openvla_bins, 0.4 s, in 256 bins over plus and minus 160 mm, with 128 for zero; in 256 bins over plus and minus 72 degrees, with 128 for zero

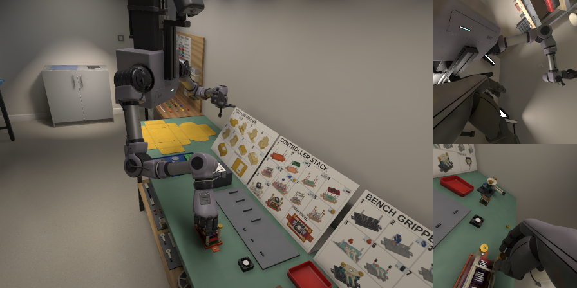R -26 287 861, -8 89 44, 24 44 -86, 13, tips 16 33 124, 22 62 125, 5 60 125, -11 40 59, -27 37 54. L 42 -213 1296, 51 24 -82, 80 22 56, 96, tips 15 12 123, 26 -105 124, 5 -106 125, -16 -106 122, -40 -102 103. Base. Camera 727, 7 -89 -44

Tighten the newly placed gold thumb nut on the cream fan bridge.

128 127 129 134 51 90 38 128 127 128 128 128 128 128 129 128 128 128 130 128 127 130 128 128 128 128 128 128 255 128 128 128 128 128 128 128 128 128 128 128 128 128 128 128 128 128 128
